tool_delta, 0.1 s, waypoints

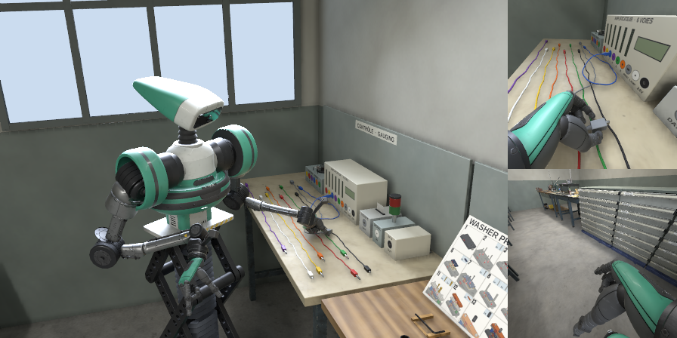R -186 759 1096, 43 80 -41, -70 1 -72, 72, tips 15 -12 123, 15 106 124, 6 43 74, -10 40 66, -22 39 60. L 274 835 1697, 62 77 17, 27 0 -96, 16, tips 15 -25 124, 15 -68 126, 6 -44 74, -10 -40 66, -22 -39 60. Base. Camera 850, -1 30 95, 100 5 0

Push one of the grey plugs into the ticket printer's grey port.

R500500500500500500499t500500500i500500500m500500500r500500500l500500500 L500498500501500499501t499500500i500500500m500500500r500500500l500500500 B500500500
